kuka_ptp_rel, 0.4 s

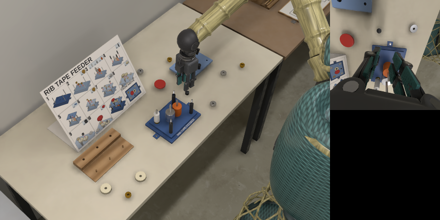R joints 132 38 48 118 -66 -65 -4, 635 -142 149, 0 1 -100, -92 40 0, 32. Torso joints 570. Base. Camera 154 985 1486, 28 -56 -78, -89 -46 0

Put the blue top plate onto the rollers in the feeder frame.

PTP_REL {A1 1.16, A2 8.75, A3 -4.66, A4 -0.84, A5 -3.47, A6 -2.18, A7 -8.06}
SET_torso({t1 -0.9})
